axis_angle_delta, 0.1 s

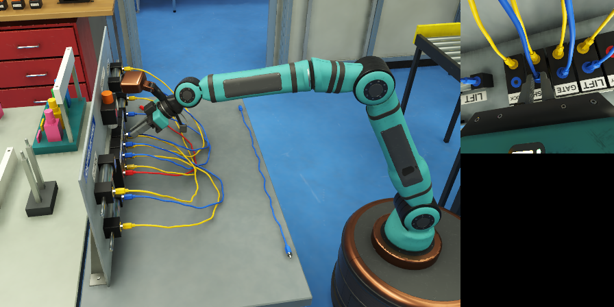R 1054 132 997, 79 22 -57, -27 96 0, 14. Camera 617 1256 1803, 9 -79 -61, -99 -11 0

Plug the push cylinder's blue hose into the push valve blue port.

position: 1.0 0.3 0.0; rotation: 0.11 -0.99 -0.01 1.0; gripper: 0.0
